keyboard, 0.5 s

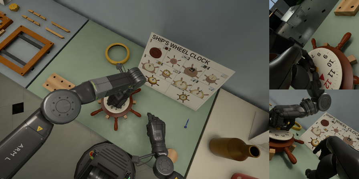R 109 692 70, -9 87 49, 2 -49 87, 30, tips 14 16 125, 15 77 125, 6 43 74, -10 40 66, -22 39 59. L -54 726 178, 1 100 0, 79 0 61, 8, tips 18 -30 107, 18 -62 108, 6 -45 63, -10 -43 57, -22 -42 51. Base. Camera 788, 6 95 32, 100 -6 0

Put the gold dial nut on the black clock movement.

R> x1 L> a3 e59 x8
